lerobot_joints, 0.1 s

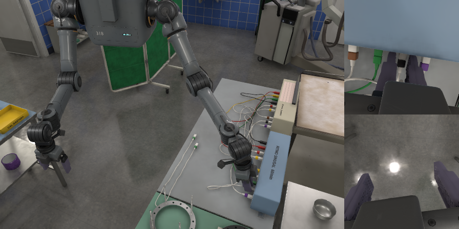R joints 29 -5 -10 67 3 -96 8, 585 -149 101, 0 0 -100, 0 -100 0, 94. L joints 25 27 20 49 -2 -70 49, 509 661 54, 8 30 -95, 97 -24 0, 18. Torso joints 591. Base. Camera 1197 501 996, -75 -16 -65, -19 98 -3
{"right_j1.pos": 28.5, "right_j2.pos": -4.9, "right_j3.pos": -9.6, "right_j4.pos": 67.2, "right_j5.pos": 3.2, "right_j6.pos": -96.1, "right_j7.pos": 7.6, "right_grip.pos": 100, "left_j1.pos": 25.3, "left_j2.pos": 26.6, "left_j3.pos": 19.8, "left_j4.pos": 49.2, "left_j5.pos": -1.6, "left_j6.pos": -70.4, "left_j7.pos": 48.8, "left_grip.pos": 19, "t1.pos": 590.9, "forward.pos": 0.0, "left.pos": 0.0, "turn_left.pos": 0.0}

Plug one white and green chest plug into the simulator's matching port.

{"right_j1.pos": 28.5, "right_j2.pos": -4.9, "right_j3.pos": -9.6, "right_j4.pos": 67.2, "right_j5.pos": 3.2, "right_j6.pos": -96.1, "right_j7.pos": 7.6, "right_grip.pos": 100, "left_j1.pos": 22.9, "left_j2.pos": 25.6, "left_j3.pos": 20.7, "left_j4.pos": 55.9, "left_j5.pos": -0.8, "left_j6.pos": -75.0, "left_j7.pos": 49.6, "left_grip.pos": 19, "t1.pos": 590.8, "forward.pos": 0.0, "left.pos": 0.0, "turn_left.pos": 0.0}
